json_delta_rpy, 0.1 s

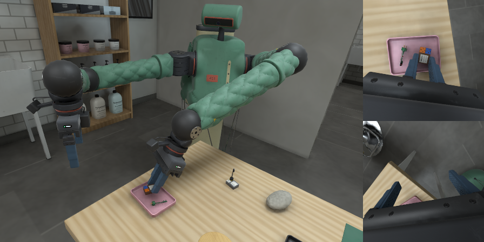R 868 -567 128, 0 0 -100, -97 -24 0, 110. L 901 -347 31, 17 -42 -89, -93 -38 0, 24. Camera 1410 -323 499, -89 8 -44, 6 100 6

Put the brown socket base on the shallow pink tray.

{"left": {"position": {"x": -0.1, "y": 0.2, "z": -2.2}, "grip": 0.00}}
